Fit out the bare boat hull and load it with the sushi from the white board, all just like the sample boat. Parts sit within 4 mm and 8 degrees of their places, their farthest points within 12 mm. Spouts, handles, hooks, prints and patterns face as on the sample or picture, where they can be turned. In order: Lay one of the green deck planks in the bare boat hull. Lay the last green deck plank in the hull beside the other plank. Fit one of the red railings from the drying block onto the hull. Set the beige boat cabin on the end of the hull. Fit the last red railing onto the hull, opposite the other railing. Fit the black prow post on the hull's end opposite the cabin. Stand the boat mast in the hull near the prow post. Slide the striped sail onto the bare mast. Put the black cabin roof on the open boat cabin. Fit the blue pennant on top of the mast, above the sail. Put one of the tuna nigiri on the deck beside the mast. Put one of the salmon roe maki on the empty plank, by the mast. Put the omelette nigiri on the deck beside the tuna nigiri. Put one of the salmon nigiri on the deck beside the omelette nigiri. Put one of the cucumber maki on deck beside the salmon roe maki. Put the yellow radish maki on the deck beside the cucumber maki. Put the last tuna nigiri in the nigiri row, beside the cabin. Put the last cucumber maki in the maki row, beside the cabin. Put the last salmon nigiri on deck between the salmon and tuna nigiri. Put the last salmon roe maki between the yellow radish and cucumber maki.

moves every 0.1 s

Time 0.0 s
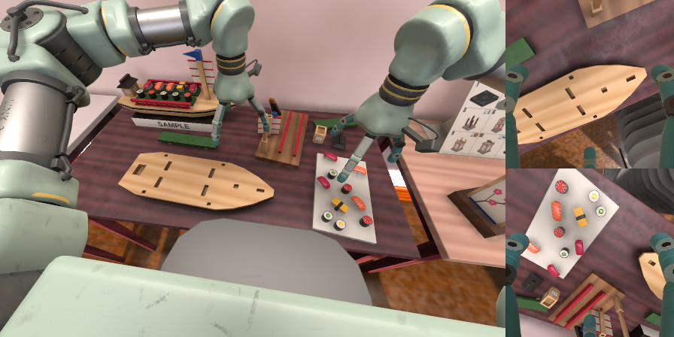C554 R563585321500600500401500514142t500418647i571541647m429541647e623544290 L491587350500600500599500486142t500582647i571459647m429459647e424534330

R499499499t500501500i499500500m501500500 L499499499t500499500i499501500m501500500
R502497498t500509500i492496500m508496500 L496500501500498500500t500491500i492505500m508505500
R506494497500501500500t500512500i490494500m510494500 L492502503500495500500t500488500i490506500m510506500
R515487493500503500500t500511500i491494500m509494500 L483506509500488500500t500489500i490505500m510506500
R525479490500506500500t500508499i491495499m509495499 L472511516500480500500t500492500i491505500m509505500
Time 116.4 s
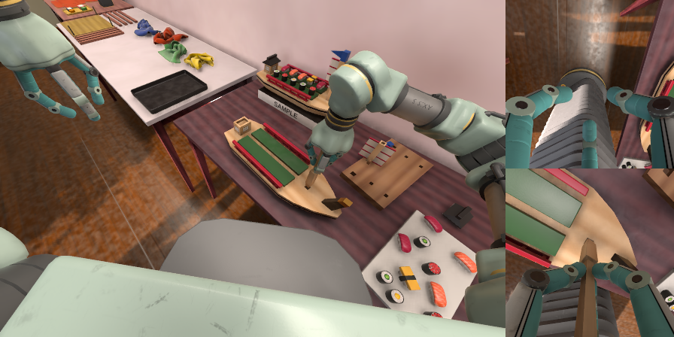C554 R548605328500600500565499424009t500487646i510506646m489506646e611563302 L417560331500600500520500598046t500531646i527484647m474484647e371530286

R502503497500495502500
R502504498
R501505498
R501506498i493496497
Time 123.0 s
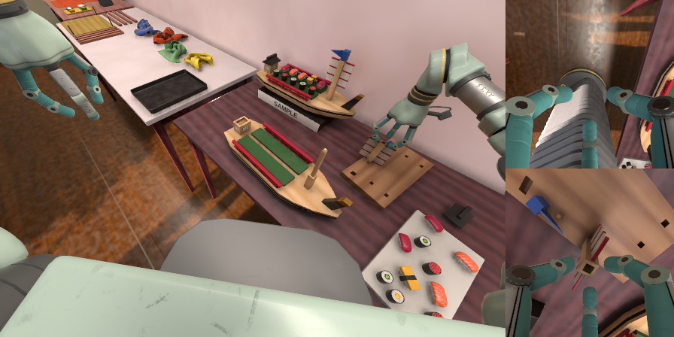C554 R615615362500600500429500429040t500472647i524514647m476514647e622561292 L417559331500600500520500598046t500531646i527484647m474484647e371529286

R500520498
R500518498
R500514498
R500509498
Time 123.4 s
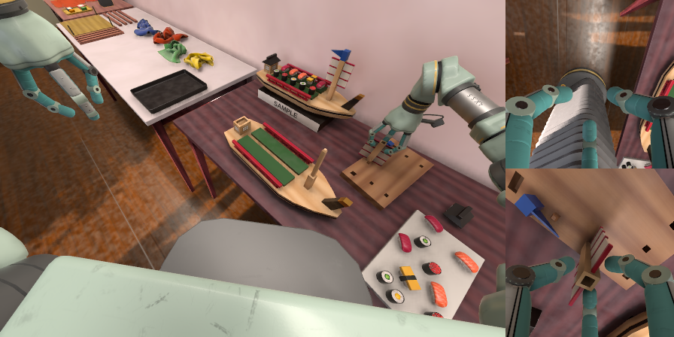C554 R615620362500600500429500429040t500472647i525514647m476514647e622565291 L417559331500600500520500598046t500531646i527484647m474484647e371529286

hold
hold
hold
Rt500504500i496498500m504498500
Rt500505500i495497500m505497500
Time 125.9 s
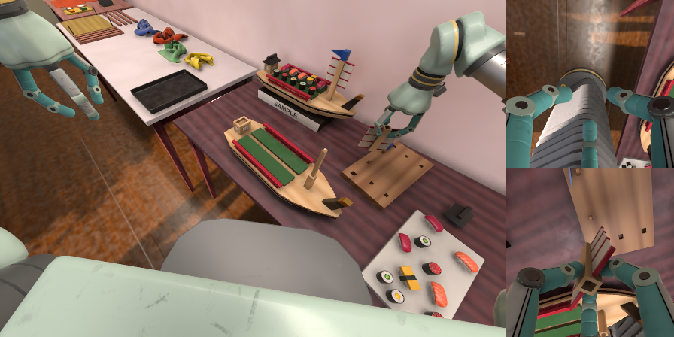C554 R601597355500600500487500401018t500483645i516508646m485508646e625551289 L417559331500600500520500598046t500531646i527484647m474484647e371529286

R457461477500445500500e496475503
R458463477499445500500
R457464477499444500500
R457465477499444500500
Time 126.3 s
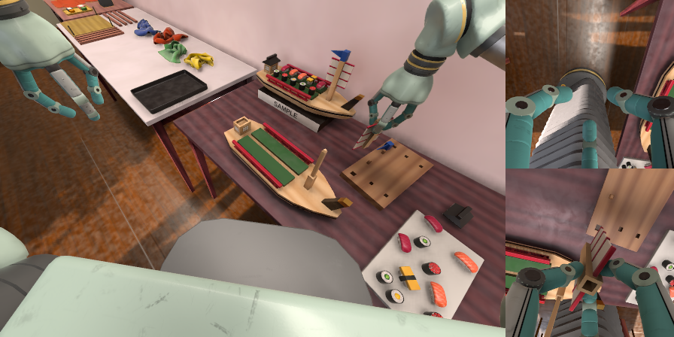C554 R586586348501600500548500412018t500484645i516508646m485509646e624543289 L417560331500600500520500598046t500531646i527484647m474484647e371529286

R457467477500444501500
R458469477500444501500
R458471477500444500500
R458472477500444500500
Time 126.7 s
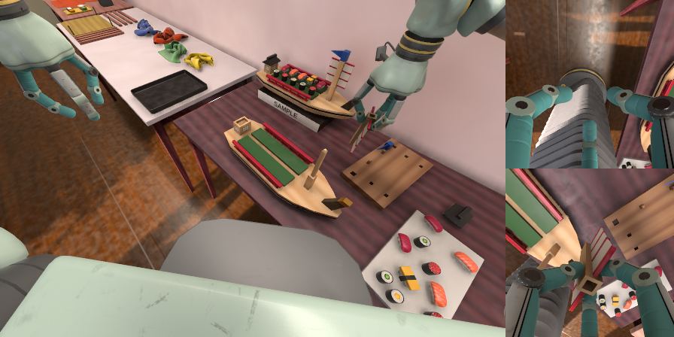C554 R574577341500600500587500451018t500484645i516508646m485509646e621533291 L417560331500600500520500598046t500531646i527484647m474484647e371529286

R458473477500445500500e482478510
R458475477500446500500
R460477478500447500500t500509496i482494491
R464481480500453500500
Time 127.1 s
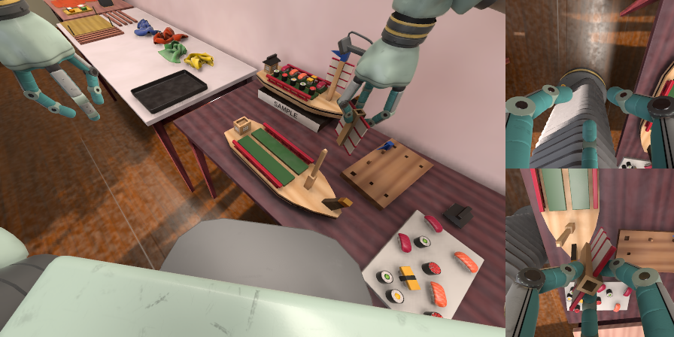C554 R559568334501600501598499518018t500484645i516508646m485509646e615526293 L417560331500600500520500598046t500531646i527484647m474484647e371529286

R469485483499459500500
R475490486500467500500
R480495488500473501500
R486499491500479501500
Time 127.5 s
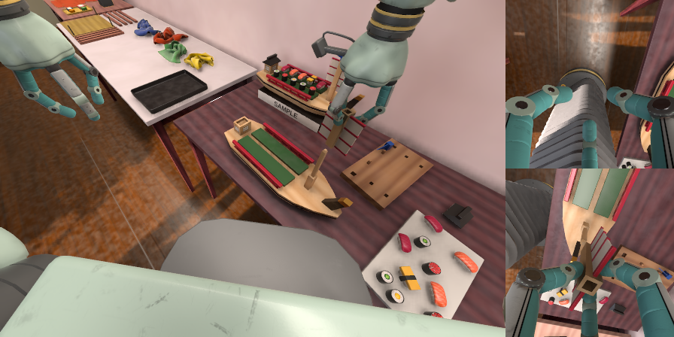C554 R551565330501600501586499551018t500484645i516508646m485508646e611521295 L417560332500600500520500598046t500531646i527484647m474484647e371529287

R490501493500485501500
hold
R498500497500496500500
hold
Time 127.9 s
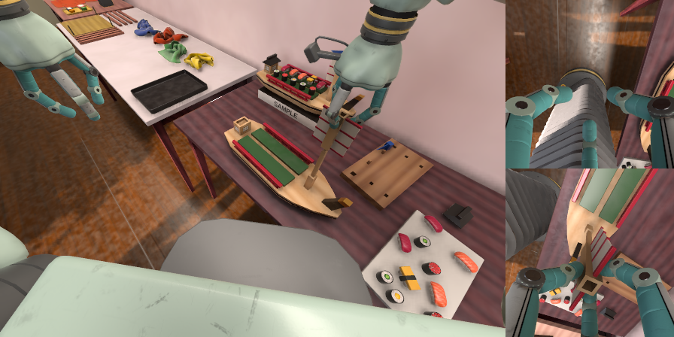C554 R548566328500600501578500562018t500484645i516508646m485508646e609521296 L417560332500600500520500598046t500531646i527484647m474484647e371529287

hold
Ri481495491m518493491
hold
hold
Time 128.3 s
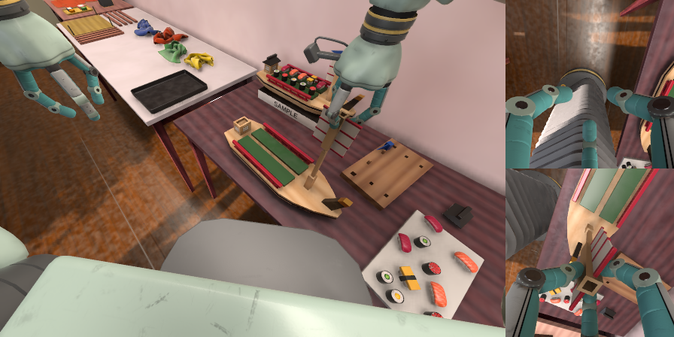C554 R548566328500600500578500562018t500484645i515509646m484509646e609521296 L417560332500600500520500598046t500531646i527484647m474484647e371529286

hold
R502499499
hold
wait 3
R501500498
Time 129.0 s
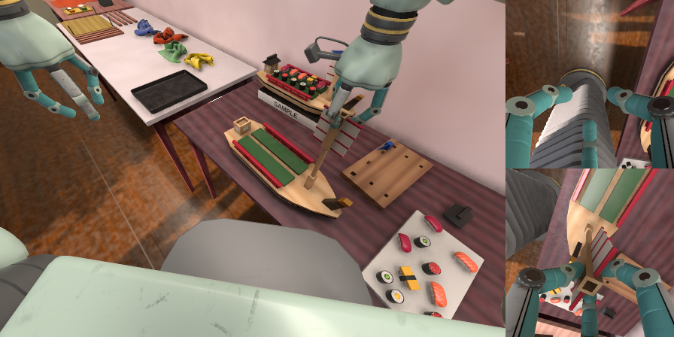C554 R548566328500600500578500562018t500484645i515509646m484509646e609521296 L417560332500600500520500598046t500531646i527484647m474484647e371529286

R501502498501500499500m518494491
R501505498
R501506498501499498500
R500506498
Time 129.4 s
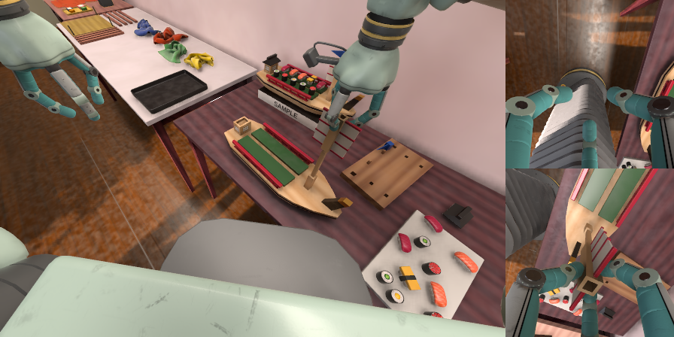C554 R548568328502600501578498562018t500484645i515509646m485509646e609522296 L417560332500600500520500598046t500531646i527484647m474484647e371529287

R500506498
R500506498
R501506498t500507497
R501506499
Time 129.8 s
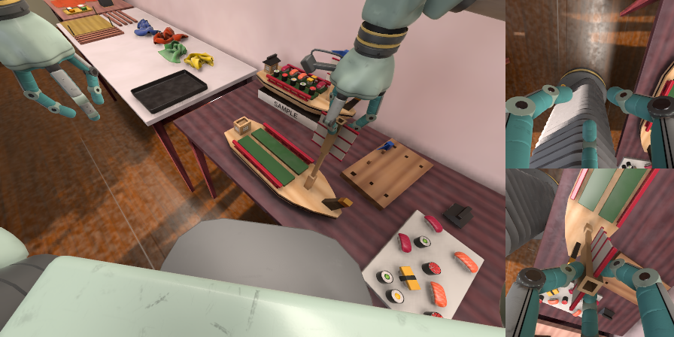C554 R548570328502600501578497563019t500484645i515509646m485509646e609523297 L417560332500600500520500598046t500531646i527484647m474484647e371529286

R501506499
R501506499
R501506498m519494491
R501505498
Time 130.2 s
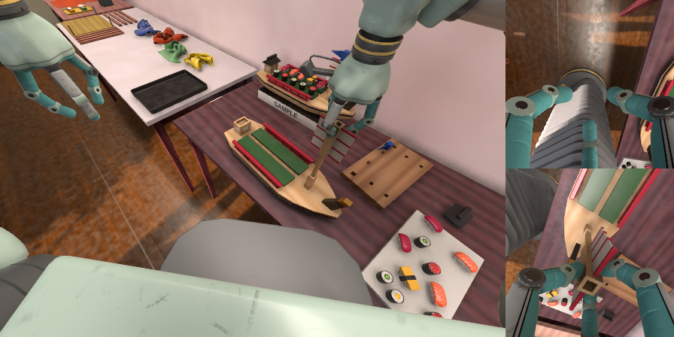C554 R548572328502600501578497563019t500484645i515509646m485509646e610524297 L417560331500600500520500598046t500531646i527484647m474484647e371529286

hold
hold
hold
hold
R501505499
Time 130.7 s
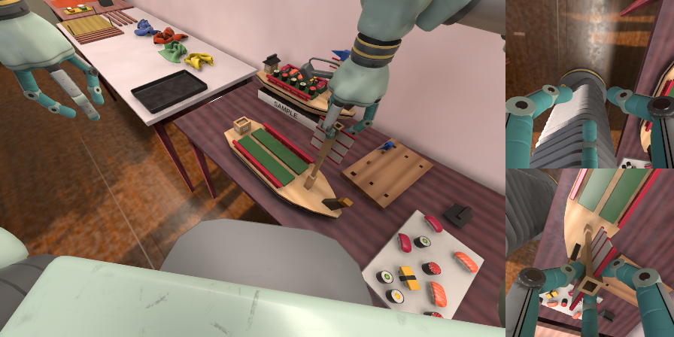C554 R548573328502600501578497563019t500484645i515509646m484509646e610525297 L417560331500600500520500598046t500531646i527484647m474484647e371529286

R501511499
R501519499
R501523499m520494490e501520506
R501526498
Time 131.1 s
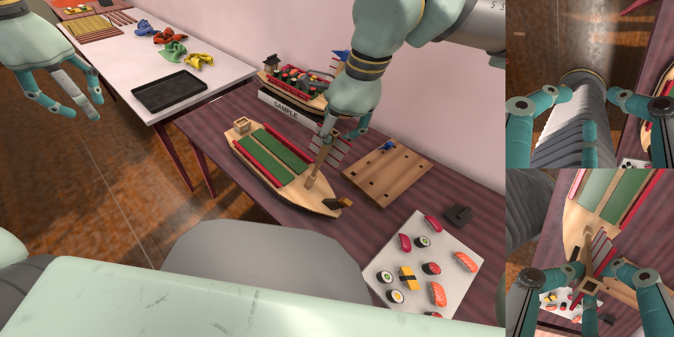C554 R548579328502600501578497563019t500484645i515509646m485509646e610528298 L417560332500600500520500598046t500531646i527484647m474484647e371529287

R500529498501499500500
R500530498
R500530498
R501529498
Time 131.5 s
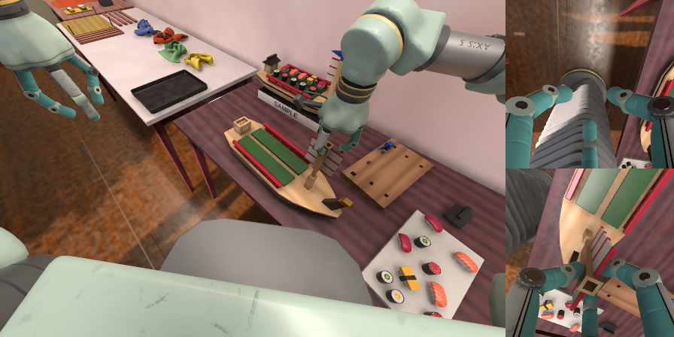C554 R548589328502600502577497563019t500484645i515509646m485509646e611535300 L417560331500600500520500598046t500531646i527484647m474484647e371529286

R501527498
R501524499
R501519499500499500500
R501512499
